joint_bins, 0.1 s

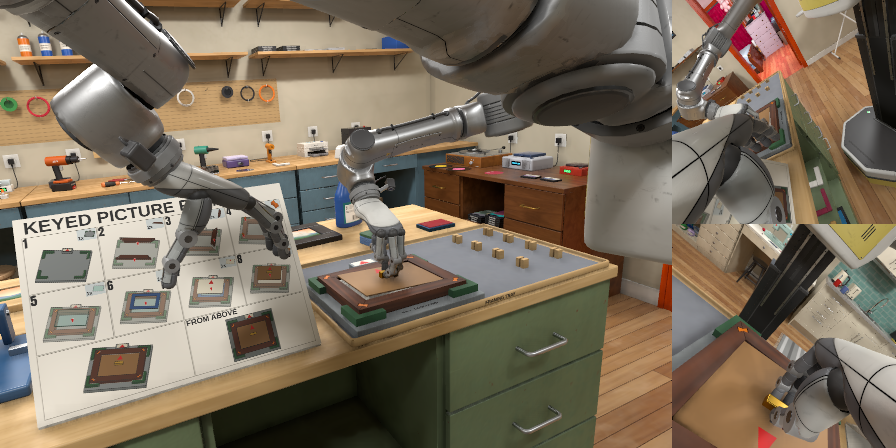R joints 74 31 -77 84 119 -85 -103, 546 -28 924, -3 7 -100, -96 27 4, 6, tips 17 40 134, 26 62 135, 7 63 135, -11 47 60. L joints 72 100 -79 124 133 -57 -69, 446 365 1068, 0 0 -100, 5 100 0, 104, tips 7 24 126, 25 -126 126, 7 -127 126, -11 -127 123. Torso joints 796. Base. Camera -61 605 1266, 74 -61 -26, -65 -76 -7

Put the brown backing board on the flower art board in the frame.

129 126 127 127 127 127 130 0 128 128 128 128 128 128 128 128 128 128 128 128 128 128 128 128 128 128 128 254 128 128 128 128 128 128 128 128 128 128 128 128 128 128 128 128
